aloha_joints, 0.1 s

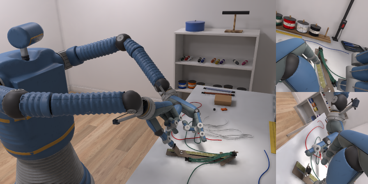R joints 99 20 78 52 -40 -47 -90, 927 -43 116, 49 17 -86, -11 99 13, 36, tips 26 32 198, 27 117 200, 11 70 119, -18 65 106. L joints 110 17 40 69 -75 -1 86, 966 41 74, 18 -73 -65, -97 -23 -1, 103, tips 26 15 197, 27 -160 200, 11 -70 120, -18 -65 106. Torso joints 58. Camera 1231 -939 729, -43 82 -39, 89 44 -4
[1.926, 0.305, 0.695, 1.205, -1.315, -0.024, 1.501, 0.67, 0.026, 0.015, 0.197, 0.027, -0.160, 0.200, 0.011, -0.070, 0.120, -0.018, -0.065, 0.106, 1.732, 0.354, 1.357, 0.912, -0.691, -0.829, -1.569, 0.23, 0.026, 0.032, 0.198, 0.027, 0.117, 0.200, 0.011, 0.070, 0.119, -0.018, 0.065, 0.106, 0.058]

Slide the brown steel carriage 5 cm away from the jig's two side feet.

[1.945, 0.452, 0.835, 1.292, -1.333, -0.135, 1.382, 0.67, 0.026, 0.014, 0.197, 0.027, -0.164, 0.198, 0.011, -0.070, 0.120, -0.018, -0.065, 0.106, 1.775, 0.414, 1.378, 0.926, -0.691, -0.903, -1.566, 0.23, 0.026, 0.032, 0.198, 0.026, 0.117, 0.200, 0.011, 0.070, 0.119, -0.018, 0.065, 0.107, 0.058]
